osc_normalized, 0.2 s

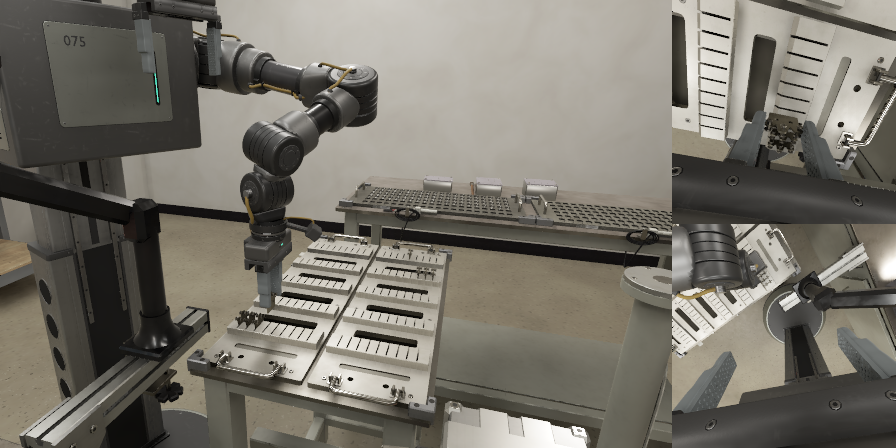R 317 19 501, 0 0 -100, 0 -100 0, 110. L 411 105 89, 0 0 -100, 36 -93 0, 39. Base. Camera 964 -421 479, -57 76 -31, 79 61 2

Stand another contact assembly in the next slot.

[0.000, 0.000, 0.000, 0.000, 0.000, 0.000, -1.00, -0.006, -0.036, -0.084, 0.000, 0.000, 0.000, 0.47, 0.000, 0.000, 0.000]
